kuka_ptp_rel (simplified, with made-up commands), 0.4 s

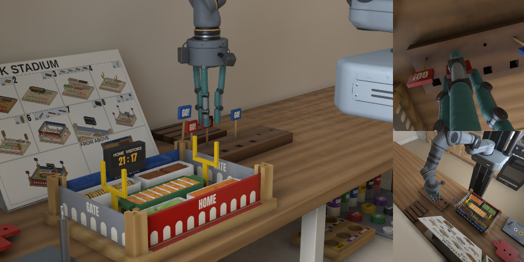R joints 22 -23 58 82 -13 47 -43, 640 -58 99, -1 -1 -100, 52 -85 0, 30. Torso joints 911. Base. Camera -331 953 456, 68 -68 -27, -71 -71 0

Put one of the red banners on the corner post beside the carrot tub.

PTP_REL {A1 -0.02, A2 0.14, A3 0.40, A4 -0.35, A5 0.02, A6 -0.03, A7 -0.12}
